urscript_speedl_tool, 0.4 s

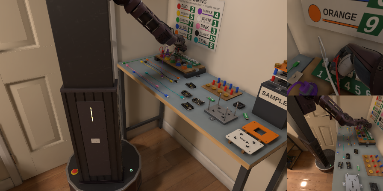R 261 574 1552, -24 83 49, 84 -7 54, 1, tips 17 30 91, 15 51 93, 6 37 53, -9 36 47, -18 35 42. Base. Camera 1446, 0 53 85, 100 -1 0

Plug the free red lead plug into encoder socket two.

speedl(in_tool([-0.002, -0.004, 0.011, 0.06, -0.05, -0.12]), a=5)
rq_move(255)
set_thumb([0.000, 0.000, 0.000])
set_index([0.000, 0.000, 0.000])
set_middle([0.000, 0.000, 0.000])
set_ring([0.000, 0.000, 0.000])
set_little([0.000, 0.000, 0.000])
set_base([0.000, 0.000, 0.000])
